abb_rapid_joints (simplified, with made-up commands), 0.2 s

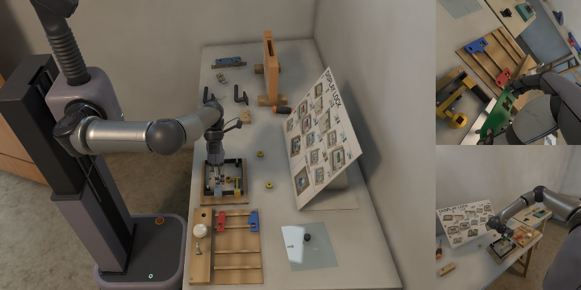R joints 104 22 59 103 89 99 -12, 440 -94 894, 1 -1 -100, -1 -100 1, 70, tips 12 -3 105, 20 80 105, 6 80 105, -9 36 47. Torso joints 780. Base. Camera 525 -853 1778, -8 71 -70, 100 2 -9
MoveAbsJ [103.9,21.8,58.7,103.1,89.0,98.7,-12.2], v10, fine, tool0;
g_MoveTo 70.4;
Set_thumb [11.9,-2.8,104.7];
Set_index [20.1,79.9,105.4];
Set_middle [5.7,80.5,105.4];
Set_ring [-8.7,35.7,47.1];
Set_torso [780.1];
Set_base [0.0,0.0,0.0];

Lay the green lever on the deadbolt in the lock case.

MoveAbsJ [100.2,15.9,59.3,100.6,89.7,98.1,-7.8], v200, fine, tool0;
g_MoveTo 55.4;
Set_thumb [13.7,25.3,104.7];
Set_index [19.0,64.5,106.2];
Set_middle [5.4,66.8,104.5];
Set_ring [-8.6,35.3,47.8];
